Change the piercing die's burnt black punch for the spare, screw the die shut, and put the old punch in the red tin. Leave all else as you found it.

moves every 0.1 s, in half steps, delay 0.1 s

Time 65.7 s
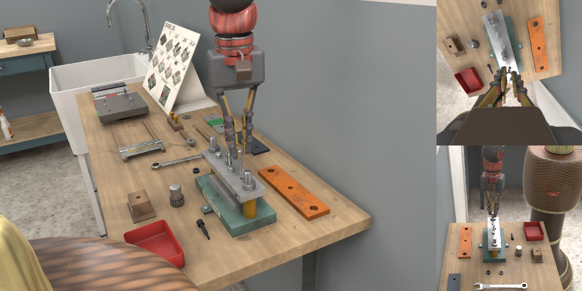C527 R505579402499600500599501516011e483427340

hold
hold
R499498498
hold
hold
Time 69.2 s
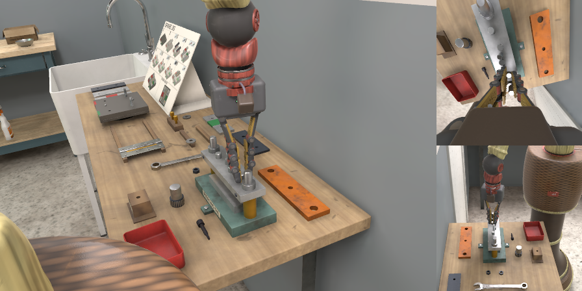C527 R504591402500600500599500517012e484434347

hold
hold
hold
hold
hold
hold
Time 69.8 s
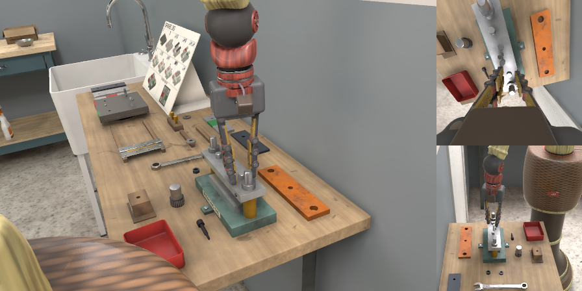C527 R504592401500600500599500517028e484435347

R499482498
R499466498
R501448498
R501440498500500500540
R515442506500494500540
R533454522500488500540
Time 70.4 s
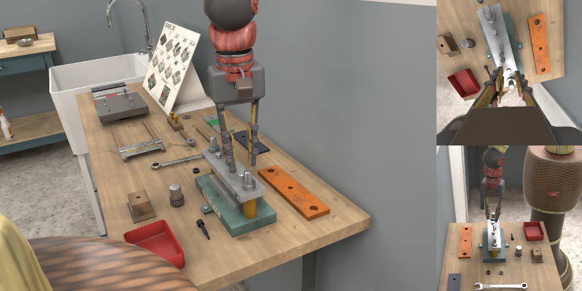C527 R505582401500600500598500517028e483428342

R560472538499484502540
R579490550499482502540
R588506556500480500540
R585522551501480498540
R568548540501482498533
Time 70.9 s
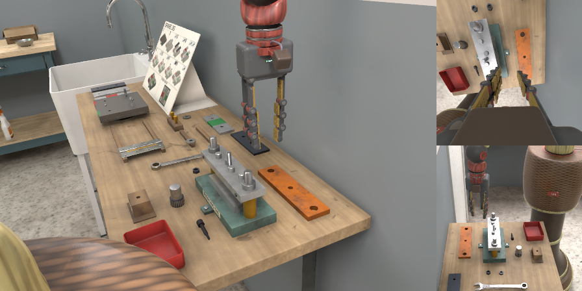C527 R522579413499600500595501532048e493435347

R548572528501484498500
R527594516
R512598508
R501584498
R497558497
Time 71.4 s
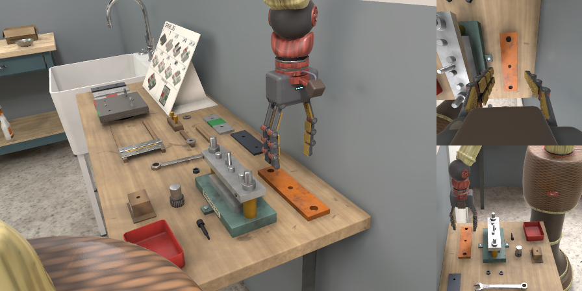C527 R532599419499600499592501540076e500454357

R497528497
R497508497502498499500
hold
hold
hold
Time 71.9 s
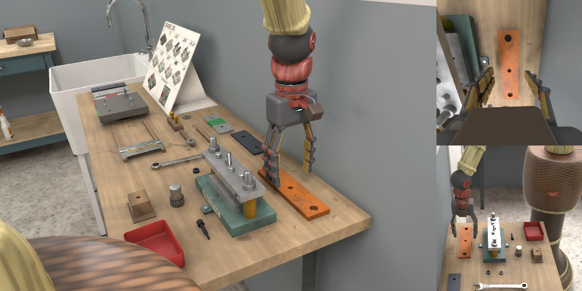C527 R531605419500600500591500541076e500456358

R499512498
R499526498
R499540496
R501538498
R499526496
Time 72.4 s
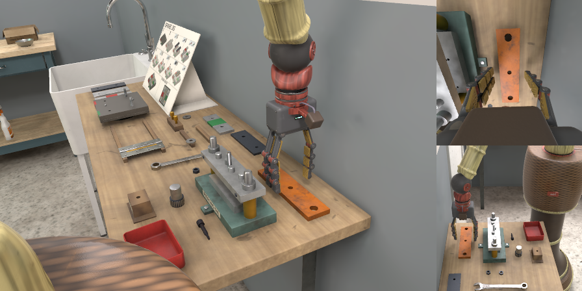C527 R532611419500600500591500541076e502462360

hold
hold
R497494497500500500460
R497496497500500500460
R498498499500500500460
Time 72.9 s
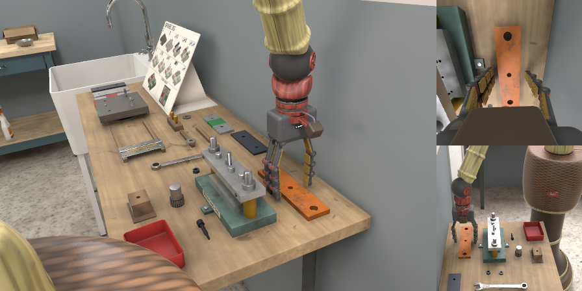C527 R532614419500600500591500541076e502462360

R499498498
R499496498500500500460
R499494498500500500460
R499496498500500500460
R499496498500500500490
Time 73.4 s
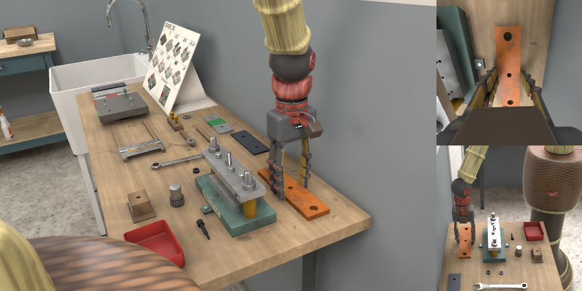C527 R532614419500600500591500541054e502463360

R499496498500500500490
R499496498500500500490
hold
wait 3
R499470498
R499442498
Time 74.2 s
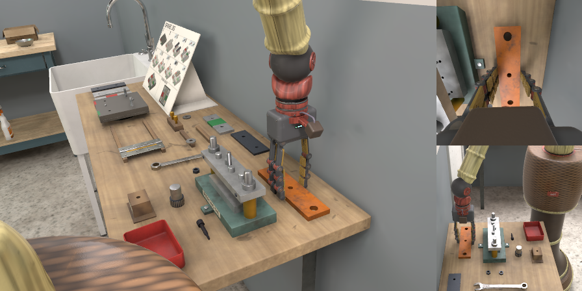C527 R532614419500600500591500541054e502462360

R499406502502500499500
R498378499
R492372498
R487376496
R466392494
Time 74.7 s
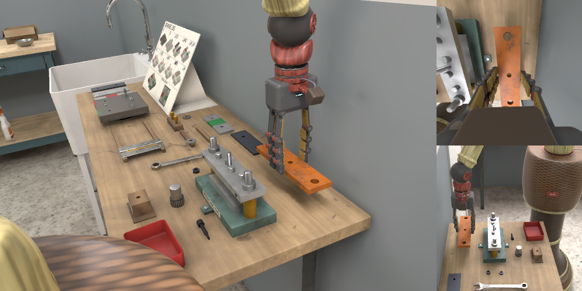C527 R531591419500600500591500541054e497444352

R448404493
R422432488
R403462483
R391486479
R395496480
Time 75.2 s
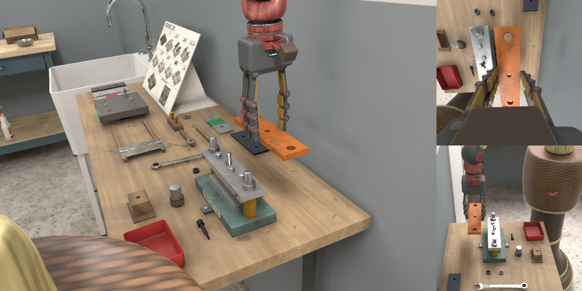C527 R514576416501600500591499541054e485431346

R417508485
R445518488
R475514493
R492500498
hold
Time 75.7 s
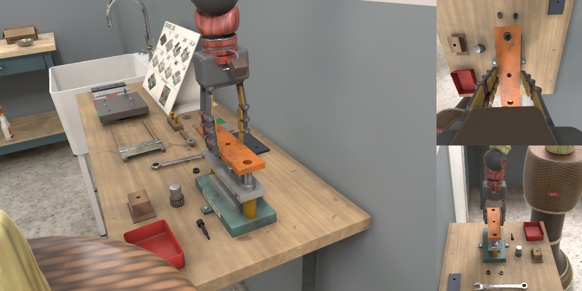C527 R499581413500600500591500541054e479431347

hold
hold
hold
R499494498
R499498498
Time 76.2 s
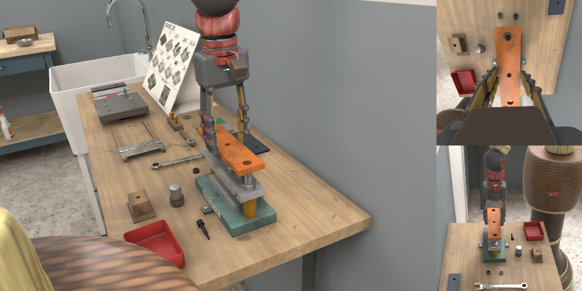C527 R498581413500600500591500541054e479431347

R499502498
R499504498
hold
hold
hold
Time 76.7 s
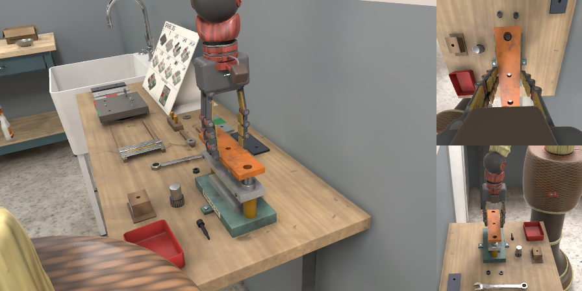C527 R499583413500600500591500541054e480433348

hold
hold
R499504498
R499514498
R499520498
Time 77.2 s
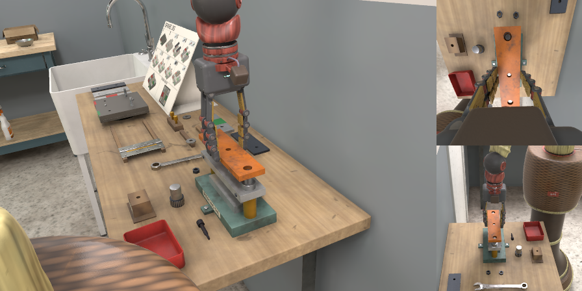C527 R499585413500600500591500541054e480434349

R499518498500500500514
R499510498
hold
hold
R497498495
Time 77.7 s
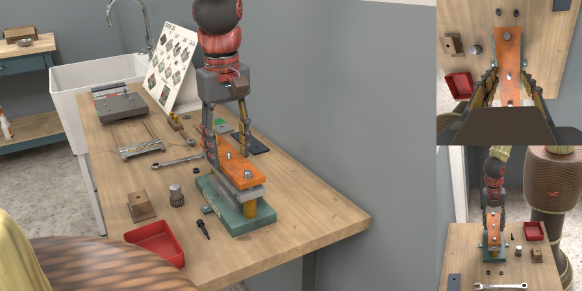C527 R499588413500600500591500541064e480436351

hold
hold
hold
R499472498
R494450498
R477438502
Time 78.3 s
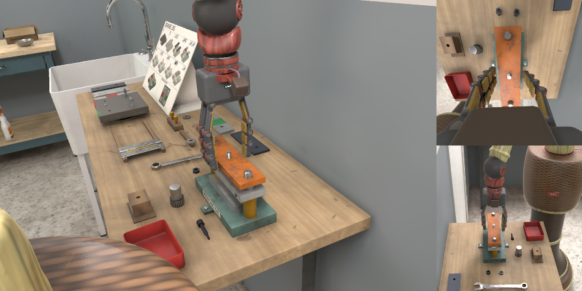C527 R499586413500600500591500541068e480433349

R451452498500500500484
R417470505
R393488511
R385512511
R395530510
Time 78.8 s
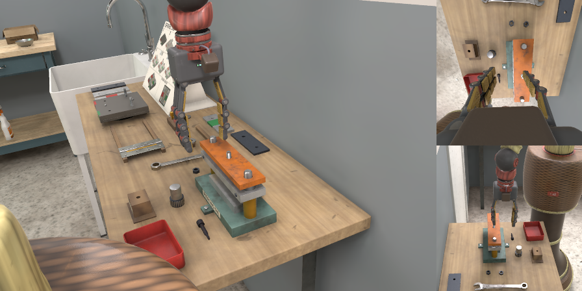C527 R481578415501600500591499541068e468429347

R426564504
R456590500
R484592498
R498570499
R502536499
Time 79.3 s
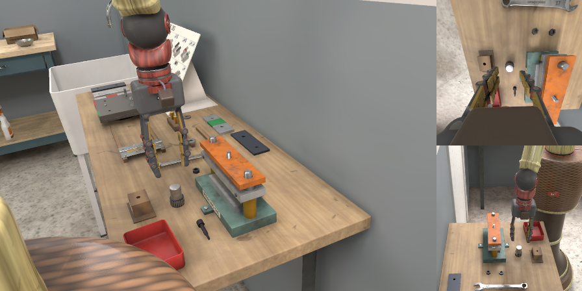C527 R467596416501600500591500541052e463441357

R502512494
hold
hold
hold
R500498500
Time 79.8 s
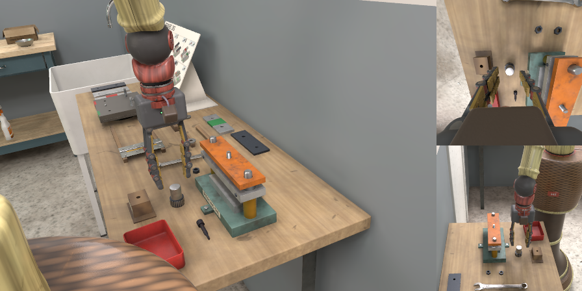C527 R467599416500600500591500541052e463442357

hold
R502498501
hold
hold
hold
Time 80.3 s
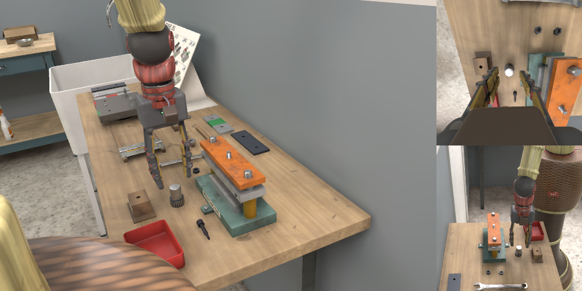C527 R468600416500600500591500541052e463443357

R501512496
R501528496
R502542494
R501544498
R501548498
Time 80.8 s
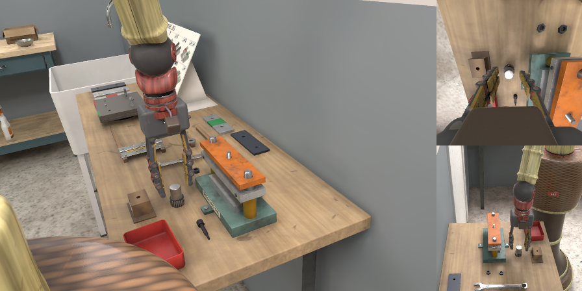C527 R468607416500600500591500541052e464448361

R501544498
R501528496
hold
hold
R499496498500500500460
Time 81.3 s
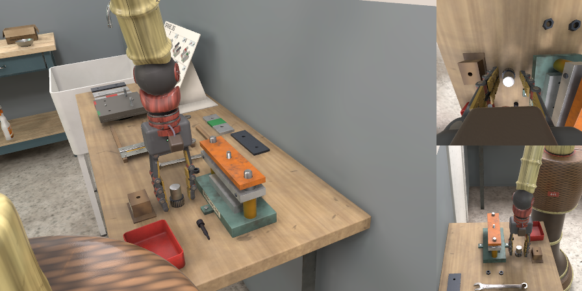C527 R468614416500600500591500541052e464453363

R499496498500500500460
R498496499500500500460
R501496498
R501498498500500500460
R501498498500500500462
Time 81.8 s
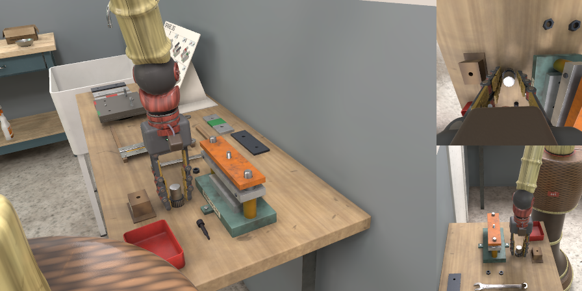C527 R468614416500600500591500541031e464453363

hold
hold
hold
hold
hold
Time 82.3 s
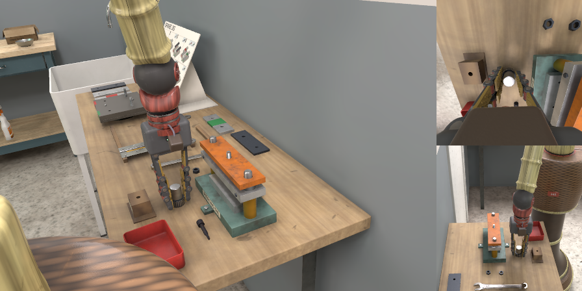C527 R468614416500600500591500541030e464453363

hold
R499480498
R499462498
R501436498500492500500
R501422496500480500500
R501410498500454500500
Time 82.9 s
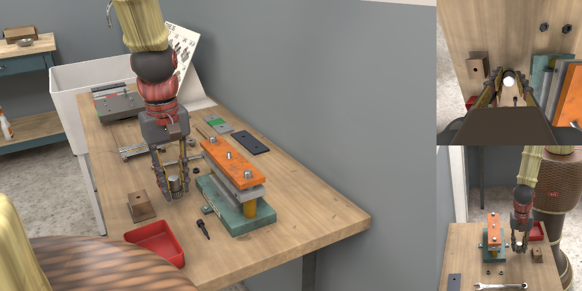C527 R468604416500600500589500546030e464445359

R500410500500428500500
R502412499500408500500
R509414498500398500500
R522418496499392498500
R537424496499388498500
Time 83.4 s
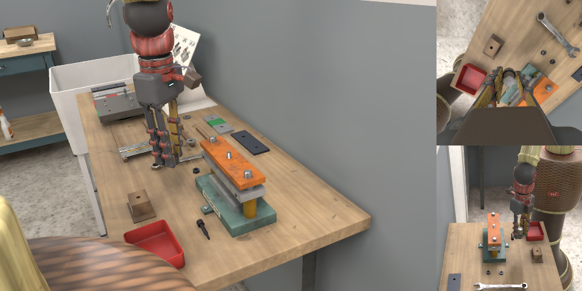C527 R470583416500600500532500595030e464431349

R556444493500386500500
R571466491500388500500
R582484490500390500500
R583494493501394498500
R579504492501402498500
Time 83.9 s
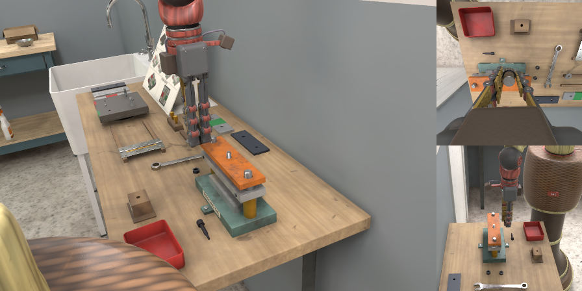C527 R487575414499600500440500580030e473428345

R574510490501416498500
R550518492501444498500
R526522495501472498500
R507516496
hold
